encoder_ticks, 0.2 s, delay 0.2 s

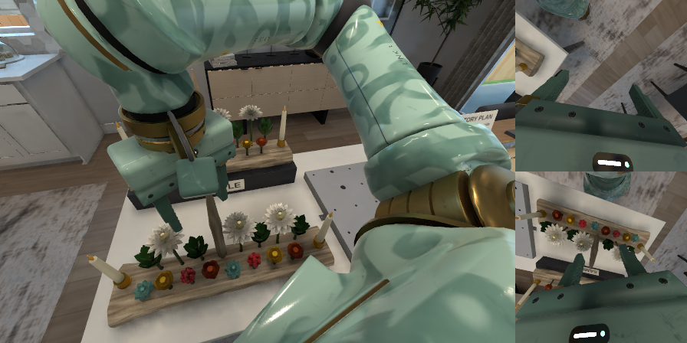R joints 118 35 -82 131 156 -114 136, 283 -109 376, 1 0 -100, 0 100 0, 64. L joints 136 90 -117 122 144 -129 80, 326 424 309, 0 0 -100, 0 100 0, 110. Torso joints 396. Base. Head -43 44. Camera 106 -55 604, 52 -49 -70, -68 -73 0
3392,2445,1110,3538,3818,753,3593,64,3601,3072,716,3441,3691,584,2953,110,396,0,0,2048,1557,2552

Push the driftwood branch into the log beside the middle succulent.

3404,2423,1114,3558,3820,783,3617,64,3601,3073,716,3441,3691,584,2952,110,396,0,0,2048,1558,2552
